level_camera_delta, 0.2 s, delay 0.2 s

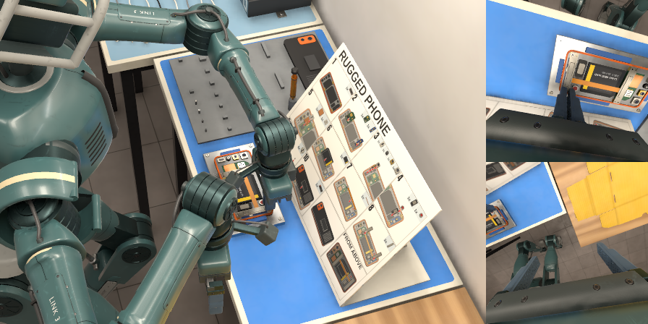R -24 1106 624, 0 100 0, 14 0 -99, 110. L 86 1322 912, 0 100 0, -30 0 96, 3. Base. Camera 1360, 2 79 61, 100 -2 0

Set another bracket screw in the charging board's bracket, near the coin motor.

R500500500 L500500500500500500511
